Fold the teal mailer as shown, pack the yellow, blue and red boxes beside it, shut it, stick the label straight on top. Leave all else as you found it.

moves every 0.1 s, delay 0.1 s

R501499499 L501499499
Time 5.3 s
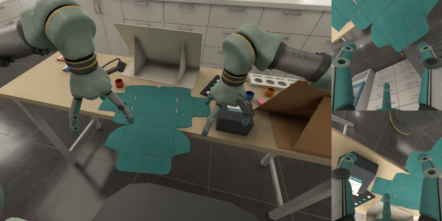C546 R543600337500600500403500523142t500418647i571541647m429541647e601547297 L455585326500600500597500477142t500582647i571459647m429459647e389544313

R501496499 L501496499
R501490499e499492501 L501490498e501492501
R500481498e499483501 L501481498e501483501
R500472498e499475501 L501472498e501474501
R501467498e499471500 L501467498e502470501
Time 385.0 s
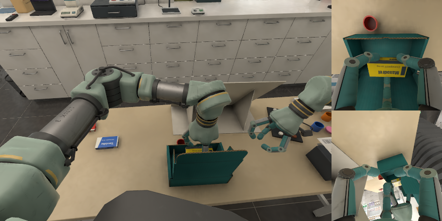C546 R580622329451586488443458429036t500474633i523513632m478513632e628550270 L529628324500600496584502554057t500534645i527489644m459477647e459567334

hold
L498499500i490495498m522516494
L498499500
hold
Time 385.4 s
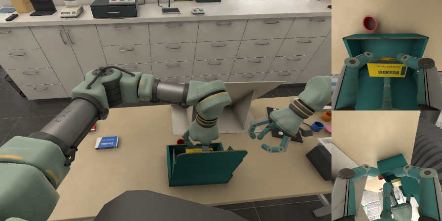C546 R580622329451586489443458429036t500474633i523513632m478513632e628550270 L529628324500600496584502554057t500534645i527489644m458478647e458567334

hold
Li489496498m524516494
hold
L499504499
L498516499500499500500
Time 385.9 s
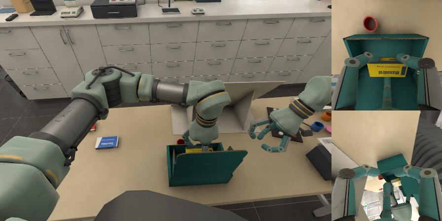C546 R580622329451586489443458429036t500474633i523513632m478513632e628550270 L529629325500600496584502554057t500534645i526489644m458478647e458567334

L498528499i492501498m526513494
L497535499
L498536498
L497537498i491498498m522514495
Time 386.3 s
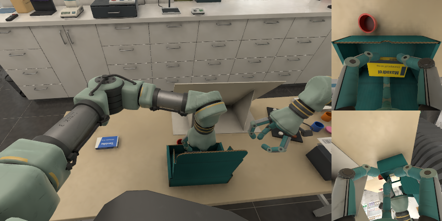C546 R580622329451586489443458429036t500474633i523513632m478513632e628550270 L528640324500600496583502555057t500534645i528491644m460476647e458575332

L498533498t500494499i491496498m520515495
L498524499t500495499m519514495
L499515499i491496498m519514495
L499509499i492495499
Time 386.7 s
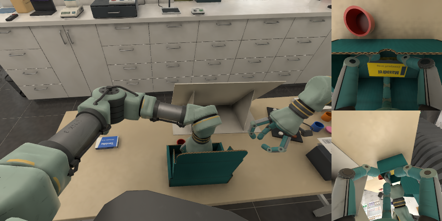C546 R580622329451586489443458429036t500474633i523513632m478513632e628550270 L528650324500600496583502555058t500535645i528490644m459477647e458581331

L499507499
hold
hold
hold
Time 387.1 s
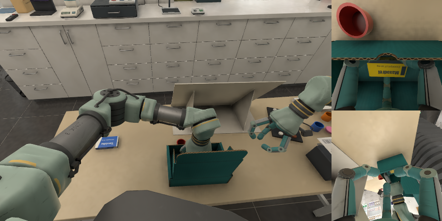C546 R580622329451586489443458429036t500474633i523513632m478513632e628550270 L528652324500600496583502555059t500535646i528490644m458476647e458582330

Lt500496499i495499499m512509498
Lt500499500i499500500m502502500
L498500499t500501500i501499500m499499500
Lt500503500i502498500m498499500
Lt500504500i503497500m498499500
L499499499t500508500i508494501m496498500
Lt500516501i517486502m490494500
Lt500518501i514488502m493495500
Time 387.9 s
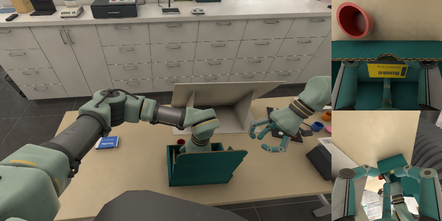C546 R580622329451586489443458429036t500474633i523513632m478513632e628550270 L528652324500600496583502555071t500542646i534486645m454474647e458583330

Lt500515500i510490501m498498499
Lt500503500i506493500m503502499
Lt500497500i505494500m505503499
Li504495500m504502500
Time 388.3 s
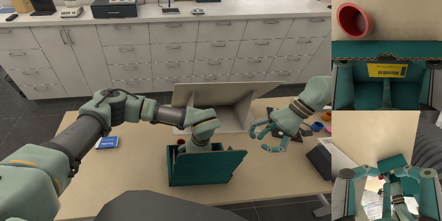C546 R580622329451586489443458429036t500474633i523513632m478513632e628550271 L528652324500600496583502555094t500556646i545475646m451472646e458582330

Lt500497500
hold
L499497499i501498501
L499491499i501499501
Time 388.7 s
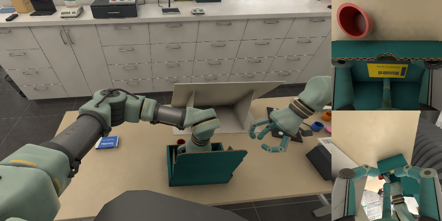C546 R580622329451586489443458429036t500474633i523513632m478513632e628550271 L528652324500600496583502555091t500553646i547471646m454473647e458582330

L499484499i500500501
L499478499i498502500
L499473499i498503500
L499465499
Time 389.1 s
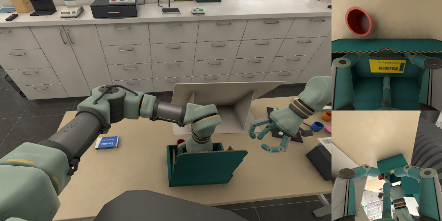C546 R580622329451586489443458429036t500474633i523513632m478513632e628550270 L528646324500600496583502555091t500553646i547472647m454473647e458578331

L499459499e502479505
L499455499
L499460499
L498474499
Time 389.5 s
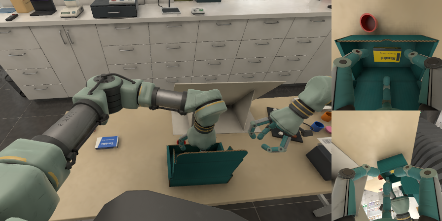C546 R580622329451586489443458429036t500474633i523513632m478513632e628550270 L528631324501600497583501555090t500553646i546474647m454473647e458570333

hold
hold
hold
hold
L486492515500499500500t500503500i502499499m498499500
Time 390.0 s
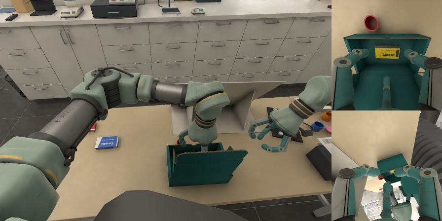C546 R580622329451586489443458429036t500474633i523513632m478513632e628550270 L528629324500600496583502555090t500553646i546474647m454473647e458568334

L471487530t500506500i504497499m495497500
L455486539500498500500i504497500
L446491534500498500500
L441497526500498500500
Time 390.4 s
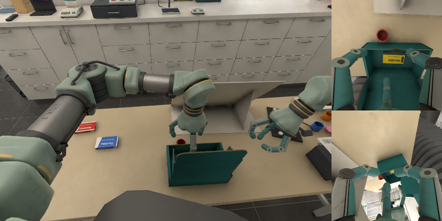C546 R580622329451586489443458429036t500474633i523513632m478513632e628550270 L515625336500600496582502557100t500558646i550471647m450471647e444564335

L439502520500498500500
L439505516
L438507513500498500500
L437509510
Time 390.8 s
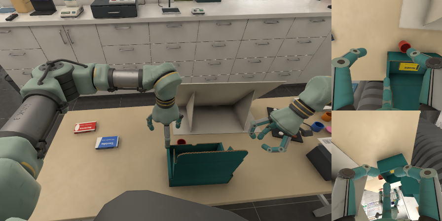C546 R580622329451586489443458429036t500474633i523513632m478513632e628550270 L494627342501600496581502558101t500558646i551470647m449471647e424563332

L437510509500498500500
L437511508
L437511508
L437511507500499500500
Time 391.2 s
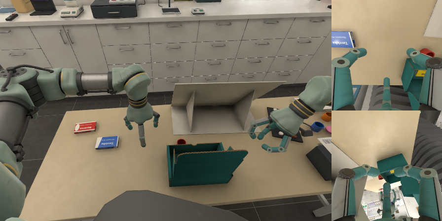C546 R580622329451586489443458429036t500474633i523513632m478513632e629550270 L471631346501600496580502560101t500558646i551470647m449471647e405563324

L437511507500498500500
L437511508
L438510509500498501500
L438509511
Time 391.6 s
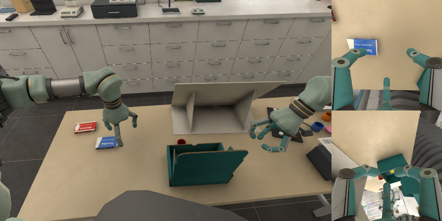C546 R580622329451586489443458429036t500474633i523513632m478513632e629550270 L449635349501600496579502561101t500558646i551470647m449471647e390563314

L442507511
L460504508500499500500
L481501503
L496499500
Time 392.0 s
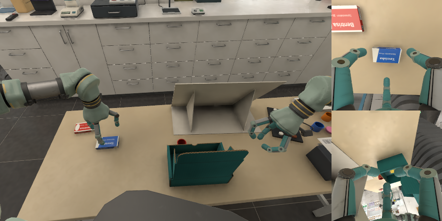C546 R581622329451586489443458429036t500474633i523513632m478513632e629550271 L433638352501600496578502563101t500558646i551470647m449471647e383563307

hold
hold
hold
hold
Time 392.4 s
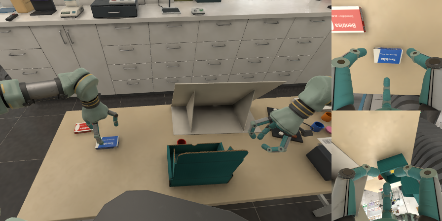C546 R580622329451586488443458429036t500474633i523513632m478513632e629550271 L433638353501600496578502563101t500558646i551470647m449471647e382563307

L501498499
hold
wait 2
L502509498501502500500
L502519497501504500500
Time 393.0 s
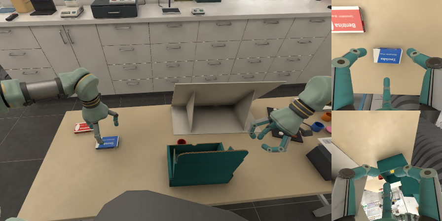C546 R580622329451586489443458429036t500474633i523513632m478513632e629550270 L433637353501600496578502563101t500558646i551470647m449471647e383563308

L503526496500505500500
L502525497500504500500
L501522498
L500518498
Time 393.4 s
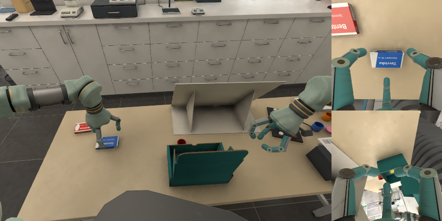C546 R580622329451586489443458429036t500474633i523513632m478513632e629550270 L434646352500600496581502558101t500558646i551470647m449471647e384567308

L500515499
L500512499
L500508499
hold
